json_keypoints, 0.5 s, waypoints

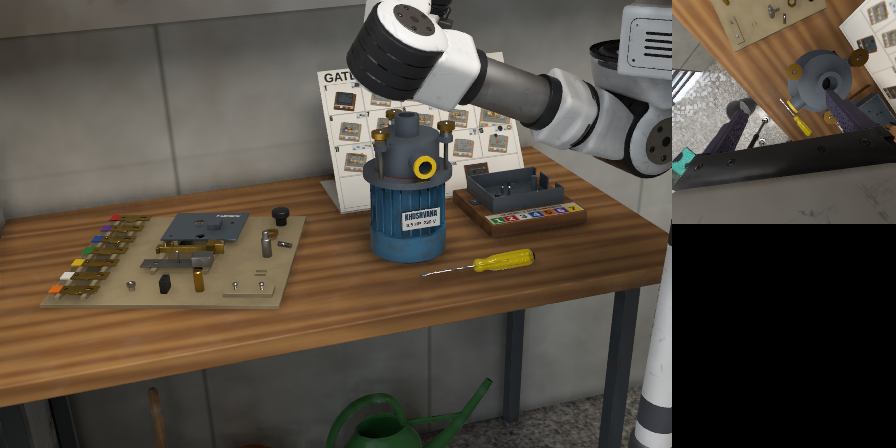R 619 -32 336, 26 11 -96, 40 -92 1, 110. Base. Camera -71 1024 663, 57 -71 -41, -79 -61 -5
{"arm": {"points": [587.8, -45.1, 451.6, 592.5, 27.2, 335.9, 644.6, -91.9, 336.7]}, "base": [0.0, 0.0, 0.000]}

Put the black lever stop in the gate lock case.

{"arm": {"points": [587.1, -44.9, 451.8, 592.0, 27.4, 336.2, 644.1, -91.6, 336.9]}, "base": [74.7, -15.4, 0.144]}
